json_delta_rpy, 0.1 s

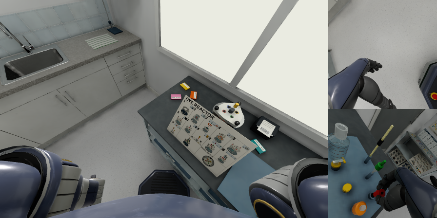R -197 -664 879, 0 0 -100, -25 -97 0, 13, tips 15 30 124, 24 56 125, 6 60 125, -10 41 57, -21 41 52. L 28 467 594, -38 -44 -81, -38 -73 57, 96, tips 15 12 123, 21 -106 124, 4 -106 125, -13 -107 122, -28 -104 102. Base. Camera 101 2 1571, 57 2 -82, 4 -100 0

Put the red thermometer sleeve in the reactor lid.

{"right": {"position": {"x": 1.9, "y": 1.0, "z": 12.0}, "rotation": {"roll": 0.0, "pitch": 0.0, "yaw": -0.5}, "grip": 0.00, "thumb": {"thumb_x": 0.0, "thumb_y": 1.0, "thumb_z": 0.0}, "ring": {"ring_x": 0.4, "ring_y": 0.9, "ring_z": -1.0}, "little": {"little_x": -0.4, "little_y": 0.9, "little_z": -0.9}}}
